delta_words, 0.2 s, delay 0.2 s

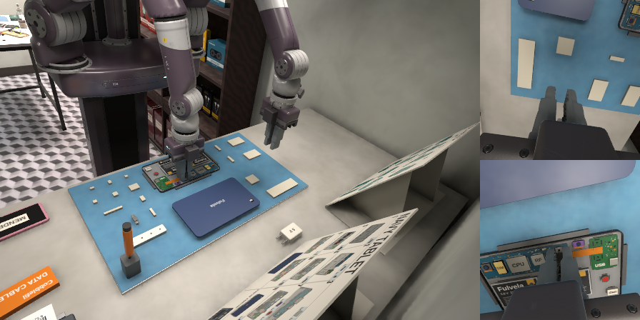R -83 549 629, 0 100 0, -77 0 -63, 9. L 155 444 683, 0 100 0, -64 0 77, 14. Base. Camera 578, 9 60 79, 99 -14 0

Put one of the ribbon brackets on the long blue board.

R right 0 tipaway 0 open 5 L right 0 B500500500
